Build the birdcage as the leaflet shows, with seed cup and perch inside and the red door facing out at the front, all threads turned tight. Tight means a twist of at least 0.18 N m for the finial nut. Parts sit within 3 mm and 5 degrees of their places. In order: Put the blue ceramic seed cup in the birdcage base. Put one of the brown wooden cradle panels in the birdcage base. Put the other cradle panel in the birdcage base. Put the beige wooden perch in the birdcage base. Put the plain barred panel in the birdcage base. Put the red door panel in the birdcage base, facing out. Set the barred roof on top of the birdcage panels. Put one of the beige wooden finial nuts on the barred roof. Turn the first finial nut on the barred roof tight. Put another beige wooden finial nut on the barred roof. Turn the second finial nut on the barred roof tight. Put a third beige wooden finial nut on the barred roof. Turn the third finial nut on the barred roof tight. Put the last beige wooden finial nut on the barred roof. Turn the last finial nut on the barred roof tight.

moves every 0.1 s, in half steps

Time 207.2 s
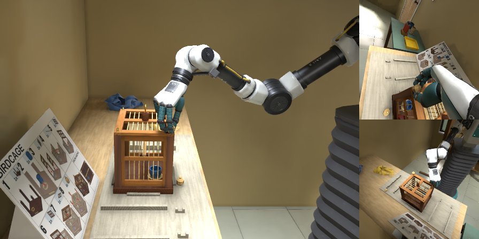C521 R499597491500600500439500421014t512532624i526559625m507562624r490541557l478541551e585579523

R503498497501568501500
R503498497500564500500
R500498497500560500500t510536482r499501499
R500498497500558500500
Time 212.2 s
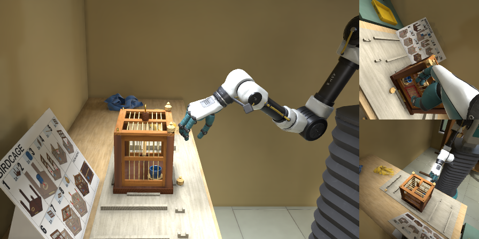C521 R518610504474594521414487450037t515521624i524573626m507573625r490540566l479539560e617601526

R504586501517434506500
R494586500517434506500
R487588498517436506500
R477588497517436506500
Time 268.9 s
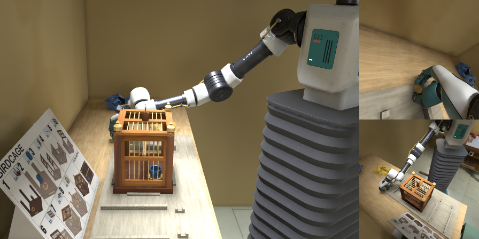C521 R442650587500600500417500556024t515528624i524567625m506567625r490540566l479539560e542583571

Rt501500500i500499500m500499500
Rt501507499i500497499m500498499r500500499l500501499
Rt501513496i499494498m500495498r500500497l501500497
Rt501517495i499492498m500492497l501500497
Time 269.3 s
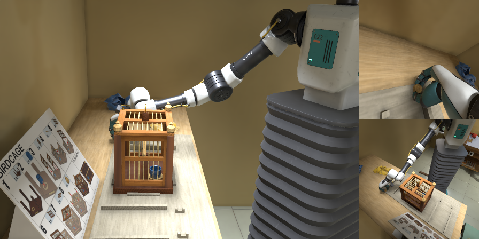C521 R442650587500600500417500556018t516532623i523565625m506566625r490540564l479539558e542583571

R503488500t501514496r500500497l501501497
R503476500r500500497l501501497
R503466500i499493498m499492497
R504466499r500500497l500500498
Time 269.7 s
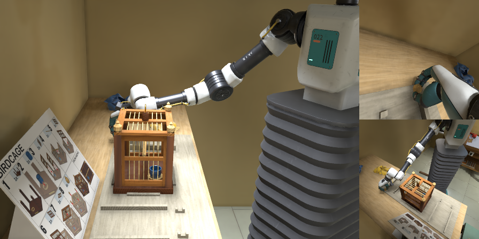C521 R442646587500600500417500556018t516532624i524564625m506565625r490540561l479540555e543583574

R504474499l500500498
Rr500501497l500500498
hold
Rl500501498
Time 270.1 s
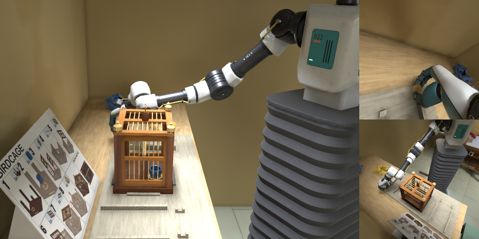C521 R442644587500600500418500557017t516532624i524564625m505564624r490541557l479540552e544583575

hold
R501492496500498500500r499501499
R496478487500482500500
R488458476500464500500
R479438459500446500500t500513496m501494498r500502499l500501500
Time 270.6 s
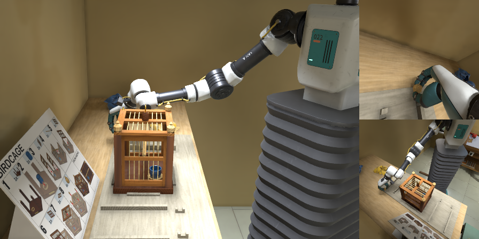C521 R441640584500600500411500546017t516532624i524564625m505564624r490541557l478541551e544582578

R475426443500434500500
R475420432500426500500
R478418429500426500500
R481418429500426500500
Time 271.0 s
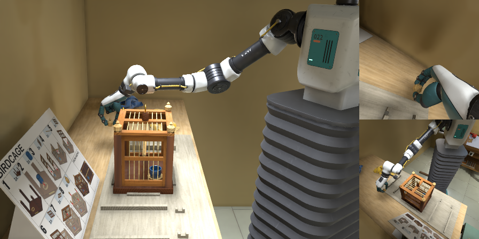C521 R436626572500600501400500500017t515532624i524564625m506565625r490543556l478542551e541577581

R484422432499428499500
R489434443499440499500
R493450459497456500500t501512496
R500472477499476501500
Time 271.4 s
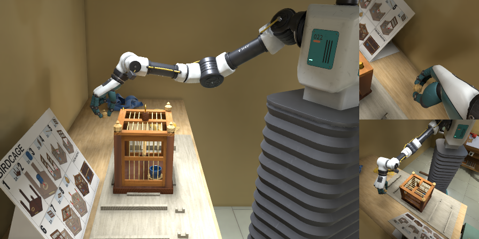C521 R433614560500600501409500459017t515532624i524564625m506565625r490543556l478542551e534571579

hold
hold
R503496500t502513496
hold
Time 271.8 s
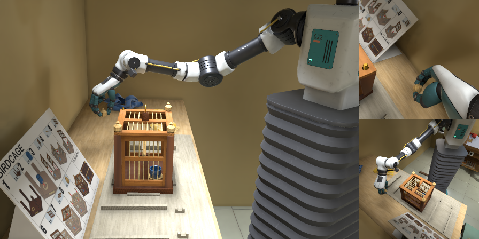C521 R433612560500600500410500456017t515532624i524564625m506565625r490543556l478542551e534571579

B497502500
B488507499
B479513498
B478514498
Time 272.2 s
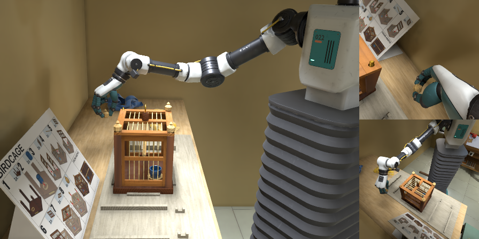C521 R437613560500600500410500456018t516532624i524564625m506565625r490543556l478542551e539571580

B486509499
hold
hold
hold
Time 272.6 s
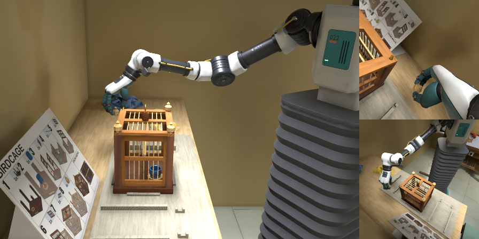C521 R444612561499600500410499456018t516532624i524564625m506565625r490543556l478542551e543570579

hold
hold
hold
hold
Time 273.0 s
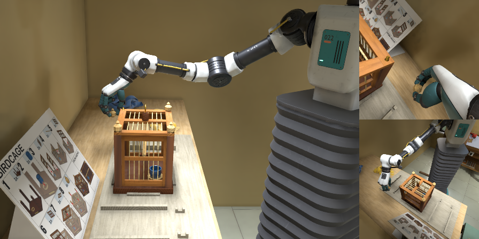C521 R442612561500600500410500456018t516532624i524564625m506565625r490543556l478542551e543571580

hold
hold
hold
R504482484500484500500
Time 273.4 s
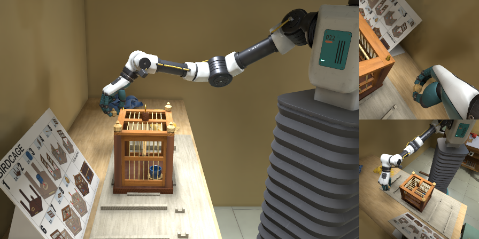C521 R442613561500600500410500456018t516532624i524564625m506565625r490543556l478542551e543571580

R507462470500466500500
R510444456500450500500
R512438449500438500500
R516434445500432500500
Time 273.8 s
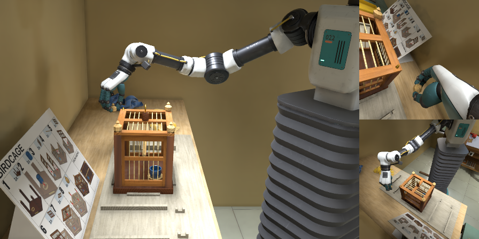C521 R443604553500600500428500430018t516532624i524564625m506565625r490543556l478542551e538566576

R519436448500432500500
R526442452500432500500
R529450458499434499500
R529462466499442499500
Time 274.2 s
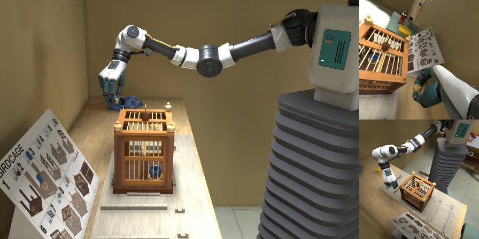C521 R447593544499600500468500405018t516532624i524564625m506565625r490543556l478542551e531557568

R527476473500454500500
R523488483500466500500
R520494489500472500500
R523500489500468500500
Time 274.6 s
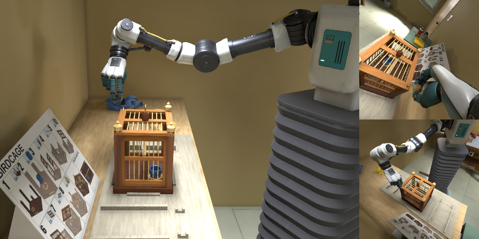C521 R451590540500600500495500400018t516532624i524564625m506565625r490543556l478542551e528553562

R526504486500462500500
R523514489501468499500
R516520493501482499500
R513516496500492500500
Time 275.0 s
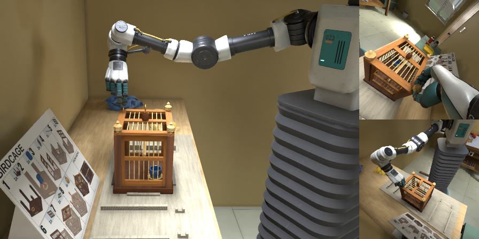C521 R454594538500600500516500401018t516532624i524564625m506565625r490543556l478542551e526549557

hold
hold
hold
hold
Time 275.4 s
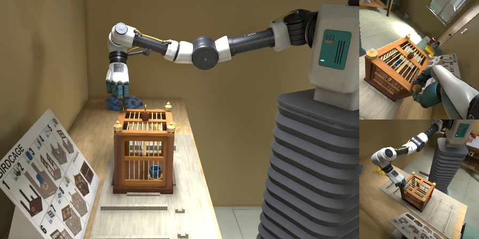C521 R455595538500600500517500401018t516532624i524564625m506565625r490543556l478542551e526550557

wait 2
R508496500
hold
R508496500
hold
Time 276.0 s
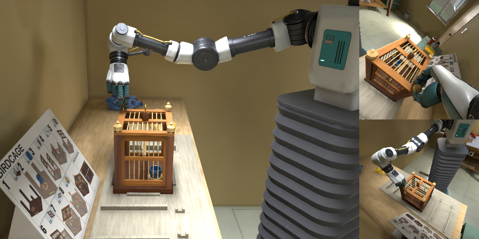C521 R455595538500600500517500401018t516532624i524564625m506565625r490543556l478542551e527551558

hold
hold
R507500499
R507502499
R507502499
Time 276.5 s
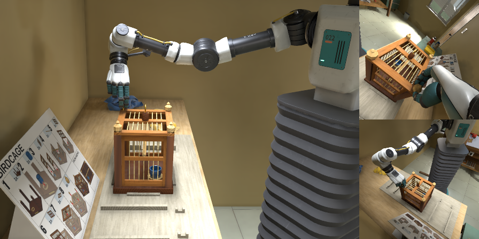C521 R455595538500600500517500401018t516532624i524564625m506565625r490543556l478542551e527551558

hold
hold
hold
R506498500500502500500t502519494i498489497m499490496
R506502500500506500500t502521492i498489496m499489495
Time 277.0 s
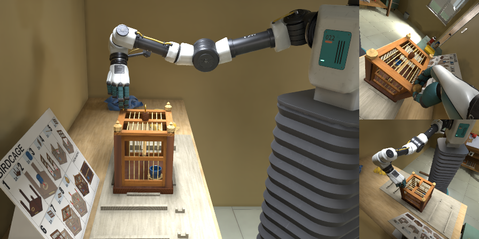C521 R455596537500600499516499401017t516532624i524564625m506564625r490543556l478542551e527551558

R506502500500514500500t502522492i498488496m500488495
R506502500500522500500m500489496
R506500500501540501500
R506500500501556501500
